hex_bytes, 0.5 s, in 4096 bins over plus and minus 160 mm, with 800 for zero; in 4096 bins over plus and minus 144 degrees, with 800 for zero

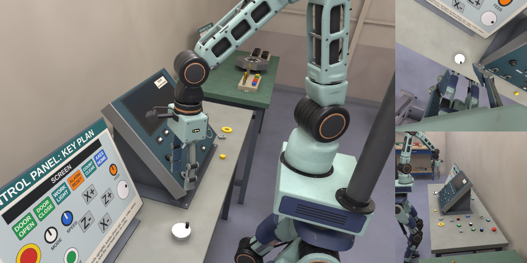R 5 468 644, 1 100 1, -47 0 88, 68. Base. Camera 1480, 4 47 88, 100 -9 0

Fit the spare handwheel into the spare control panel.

7A079EE098007FD6F7824800800800
